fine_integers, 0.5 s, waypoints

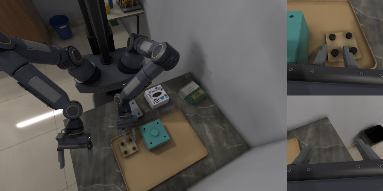R 597 -239 169, 79 -23 -58, -28 -96 0, 99. L 539 1 35, 82 -7 -57, -8 -100 0, 36. Base. Camera 728 -28 818, -47 21 -86, 33 94 5
59691,-23913,16888,26514,-3762,13769,9869,53909,146,3546,27487,-1160,14357,3554,0,0,0

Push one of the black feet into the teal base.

59600,-23886,16874,26514,-3763,13772,9869,53873,146,3259,27484,-1163,14353,0,34,0,0
